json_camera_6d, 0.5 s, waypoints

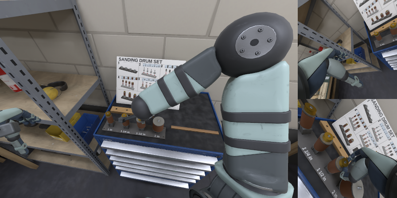R -31 96 554, 0 73 68, -6 -68 73, 7, tips 12 25 91, 15 51 91, 6 38 53, -8 36 47. L -318 95 303, 0 72 69, 39 64 -66, 81, tips 13 10 103, 18 -89 104, 3 -89 105, -11 -90 102. Base. Camera 548, 0 -73 -68
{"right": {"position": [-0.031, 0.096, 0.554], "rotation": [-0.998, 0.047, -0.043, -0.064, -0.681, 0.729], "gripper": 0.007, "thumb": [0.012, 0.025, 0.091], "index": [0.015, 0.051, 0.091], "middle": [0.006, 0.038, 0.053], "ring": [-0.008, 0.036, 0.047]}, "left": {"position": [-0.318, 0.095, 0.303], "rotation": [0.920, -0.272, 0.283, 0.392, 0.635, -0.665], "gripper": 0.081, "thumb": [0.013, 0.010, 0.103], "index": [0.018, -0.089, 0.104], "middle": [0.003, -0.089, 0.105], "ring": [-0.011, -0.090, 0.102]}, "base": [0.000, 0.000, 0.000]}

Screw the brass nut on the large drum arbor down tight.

{"right": {"position": [-0.034, 0.096, 0.554], "rotation": [-0.999, 0.034, -0.032, -0.047, -0.678, 0.734], "gripper": 0.000, "thumb": [0.015, 0.033, 0.087], "index": [0.016, 0.043, 0.087], "middle": [0.006, 0.038, 0.053], "ring": [-0.008, 0.035, 0.048]}, "left": {"position": [-0.317, 0.094, 0.303], "rotation": [0.920, -0.272, 0.283, 0.392, 0.635, -0.665], "gripper": 0.081, "thumb": [0.013, 0.010, 0.103], "index": [0.018, -0.089, 0.104], "middle": [0.003, -0.089, 0.105], "ring": [-0.011, -0.090, 0.102]}, "base": [0.000, 0.000, 0.000]}
